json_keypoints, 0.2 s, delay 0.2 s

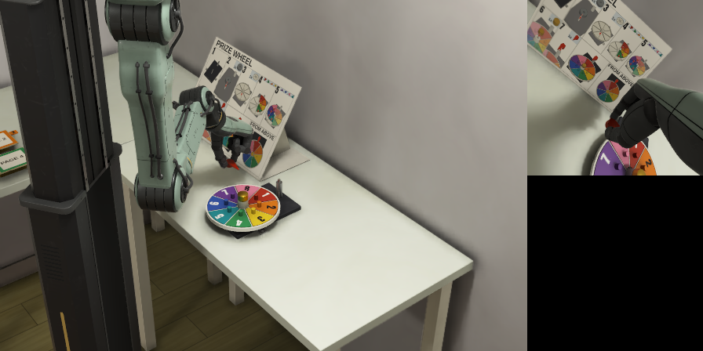R 66 475 104, -1 0 -100, 49 87 -1, 9, tips 19 35 148, 22 71 150, 9 54 76, -13 52 68. Base. Camera 735 -1331 1367, -25 79 -56, 95 30 0
{"arm": {"points": [67.5, 475.3, 223.5, 58.9, 462.9, 103.6, 72.7, 487.8, 103.4], "thumb": [19.4, 34.6, 148.2], "index": [22.0, 70.7, 150.2], "middle": [8.6, 53.7, 76.2], "ring": [-13.3, 51.5, 68.1]}, "base": [0.0, 0.0, 0.000]}

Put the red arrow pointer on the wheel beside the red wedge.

{"arm": {"points": [131.9, 472.7, 223.0, 123.1, 467.1, 103.0, 140.0, 478.0, 103.0], "thumb": [21.1, 43.7, 146.7], "index": [23.3, 61.1, 147.2], "middle": [8.5, 53.7, 76.8], "ring": [-13.3, 51.6, 68.0]}, "base": [0.3, 0.0, 0.000]}
